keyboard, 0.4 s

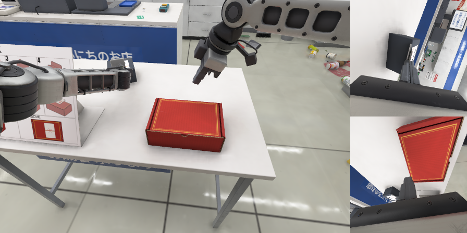R 66 280 437, -32 92 23, -13 20 -97, 0. L -233 375 655, -28 36 89, -11 -93 34, 0. Base. Head 6 45. Camera 1262, 0 71 71, 100 0 0

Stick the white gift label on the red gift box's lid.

L> d8 r40 s6 i7 e1 j2
